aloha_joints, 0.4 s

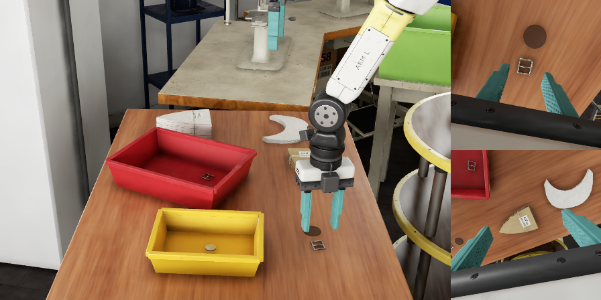R joints -14 29 0 83 -10 70 17, 630 -56 334, 0 0 -100, 0 -100 0, 110. L joints 36 36 12 121 -39 25 -60, 474 345 58, 0 0 -100, -94 -35 0, 52. Camera 464 1446 777, 17 -88 -45, -98 -20 1
[0.635, 0.626, 0.218, 2.104, -0.684, 0.438, -1.047, 0.47, -0.244, 0.515, 0.000, 1.454, -0.167, 1.215, 0.305, 1.00]

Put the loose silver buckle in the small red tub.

[0.602, 0.700, 0.158, 2.087, -0.730, 0.371, -1.009, 0.47, -0.244, 0.515, 0.000, 1.454, -0.167, 1.215, 0.305, 1.00]
